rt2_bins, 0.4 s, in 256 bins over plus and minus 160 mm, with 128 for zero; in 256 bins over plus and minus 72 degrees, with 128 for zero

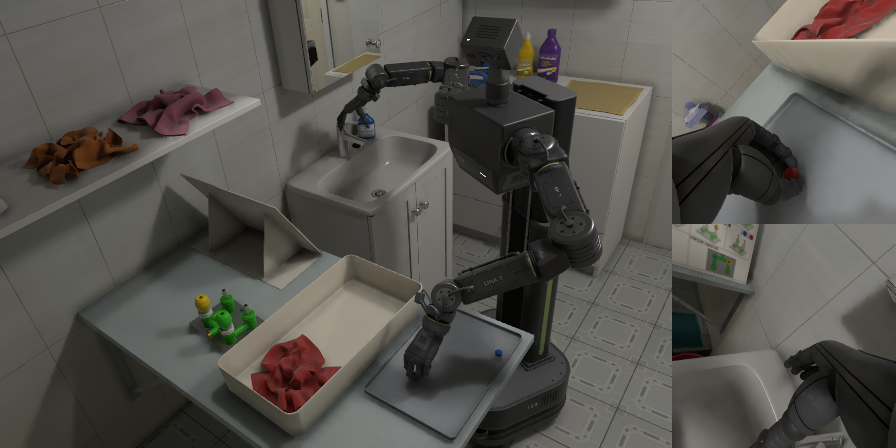R 274 -536 206, 0 0 -100, 90 -43 0, 81, tips 13 -10 103, 18 89 104, 3 90 105, -11 90 102, -24 88 86. L 549 425 20, 0 0 -100, -93 -36 0, 12, tips 13 -26 105, 20 -50 106, 5 -51 106, -8 -34 56, -18 -33 50. Base. Camera 946 1211 1038, -25 -79 -55, -92 37 -11

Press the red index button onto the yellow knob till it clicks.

0 128 128 128 128 128 128 0 128 128 128 128 128 128 128 128 128 128 128 128 128 128 128 128 128 132 128 128 128 255 129 125 127 128 128 128 128 127 128 128 128 126 129 128 127 128 128 128
